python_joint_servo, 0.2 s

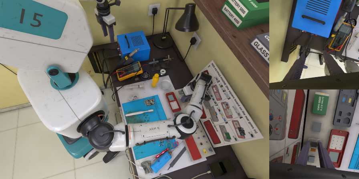R joints 83 36 -94 56 91 -82 135, 588 -322 29, -3 1 -100, -90 43 3, 27. L joints 126 53 -109 106 113 -94 50, 423 259 250, 0 0 -100, 0 -100 0, 60. Torso joints 306. Base. Camera 82 -364 898, 31 33 -89, 75 -66 2
right.servo_j([1.457, 0.627, -1.643, 0.970, 1.594, -1.429, 2.355])
right.gripper.move(0.027)
left.servo_j([2.196, 0.923, -1.910, 1.851, 1.968, -1.635, 0.876])
left.gripper.move(0.060)
torso.move(0.306)
base.move(0.000, 0.000, 0.000)

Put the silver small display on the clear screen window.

right.servo_j([1.456, 0.628, -1.643, 0.971, 1.593, -1.427, 2.356])
